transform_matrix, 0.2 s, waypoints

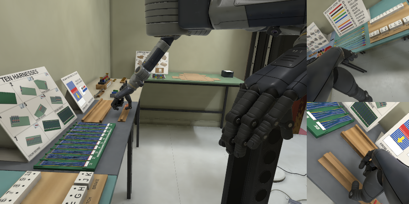R 343 -493 25, 0 0 -100, 100 -9 0, 20, tips 17 23 106, 17 71 107, 7 44 74, -10 40 66, -22 39 60. L 302 380 274, 0 0 -100, -100 0 0, 96, tips 15 12 123, 21 -106 124, 4 -106 125, -13 -107 122, -28 -104 102. Base. Camera 559 603 411, -33 -90 -28, -94 33 4
right matrix: 0.090 0.996 -0.004 0.343 0.996 -0.090 0.002 -0.493 0.001 -0.004 -1.000 0.025; gripper: 0.020; thumb: 0.017 0.023 0.106; index: 0.017 0.071 0.107; middle: 0.007 0.044 0.074; ring: -0.010 0.040 0.066; little: -0.022 0.039 0.060
left matrix: 0.000 -1.000 -0.002 0.302 -1.000 0.000 0.002 0.380 -0.002 0.002 -1.000 0.274; gripper: 0.096; thumb: 0.015 0.012 0.123; index: 0.021 -0.106 0.124; middle: 0.004 -0.106 0.125; ring: -0.013 -0.107 0.122; little: -0.028 -0.104 0.102
base: 0.000 0.000 0.000

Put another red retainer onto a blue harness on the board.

right matrix: 0.236 0.972 -0.005 0.322 0.972 -0.236 0.003 -0.529 0.002 -0.005 -1.000 0.025; thumb: 0.017 0.022 0.107; index: 0.017 0.071 0.108; ring: -0.010 0.040 0.065; little: -0.022 0.039 0.059
left matrix: 0.000 -1.000 -0.002 0.302 -1.000 0.000 0.001 0.380 -0.001 0.002 -1.000 0.274
